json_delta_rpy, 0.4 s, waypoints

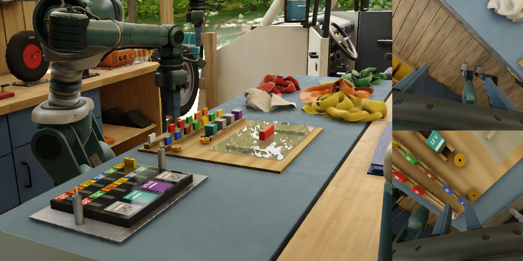R 354 -307 108, 0 -1 -100, 48 -88 1, 25. L 411 325 234, 0 0 -100, 0 -100 0, 110. Base. Camera 468 -1590 435, -4 96 -29, 100 3 -3

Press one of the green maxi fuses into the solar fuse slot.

{"right": {"position": {"x": 44.3, "y": 100.1, "z": -19.4}, "rotation": {"roll": 0.2, "pitch": -0.4, "yaw": 25.6}}, "left": {"position": {"x": -0.1, "y": 0.1, "z": 0.0}, "rotation": {"roll": 0.0, "pitch": 0.1, "yaw": 0.0}}, "base": {"forward": -0.2, "left": -0.1, "turn_left": 0.0}}
